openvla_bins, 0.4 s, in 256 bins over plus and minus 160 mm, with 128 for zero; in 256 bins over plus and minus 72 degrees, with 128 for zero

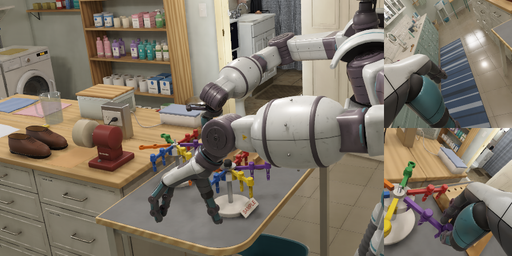R 70 44 2071, 8 92 38, -7 -38 92, 16, tips 21 38 153, 34 72 155, 9 76 154. L -9 209 1215, 9 93 35, 94 3 -35, 119, tips 21 14 152, 30 -130 154, 6 -130 154. Base. Camera 952, -9 -93 -35

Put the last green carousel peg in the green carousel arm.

128 117 124 128 128 128 89 128 120 128 127 139 128 128 136 128 128 128 128 128 128 128 255 128 128 128 128 128 128 128 128 128 128 128 128
